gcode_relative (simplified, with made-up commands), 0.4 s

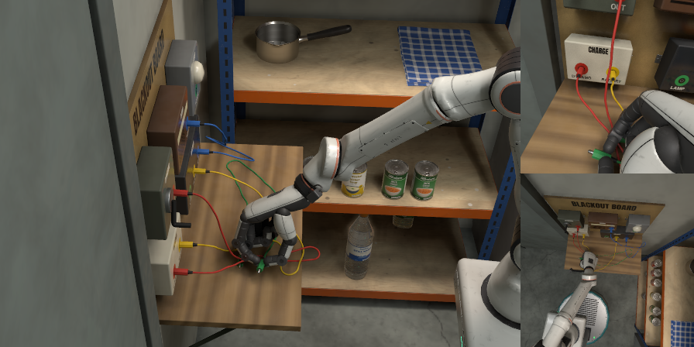R 621 -3 23, 2 45 -89, 98 -16 -6, 0, tips 24 51 155, 26 79 157, 9 63 90, -14 58 81, -31 59 73. Base. Camera 492 1005 1160, 10 -75 -65, -99 -14 1

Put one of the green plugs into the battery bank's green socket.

G91 G1 X13.5 Y-9.6 Z17.0 A0.3 B5.1 C-6.1 S0.0
M100 (middle) 0.0 -0.3 -0.9
M100 (ring) -0.8 1.4 -0.8
